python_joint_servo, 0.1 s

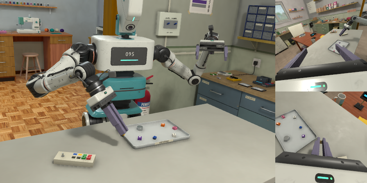R joints 58 47 -41 96 77 -77 -12, 592 -197 84, 42 46 -78, 74 -68 0, 11. L joints -4 55 68 126 -67 88 -15, 358 361 308, 76 -58 -30, -63 -78 -6, 128. Torso joints 344. Base. Camera 1401 -536 518, -86 41 -30, 41 91 7
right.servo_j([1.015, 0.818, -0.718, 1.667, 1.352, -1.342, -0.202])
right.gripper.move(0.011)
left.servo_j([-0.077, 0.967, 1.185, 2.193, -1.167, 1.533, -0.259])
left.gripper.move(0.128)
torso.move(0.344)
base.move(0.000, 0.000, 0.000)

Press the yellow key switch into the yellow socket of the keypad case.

right.servo_j([1.023, 0.858, -0.677, 1.514, 1.462, -1.375, -0.446])
right.gripper.move(0.000)
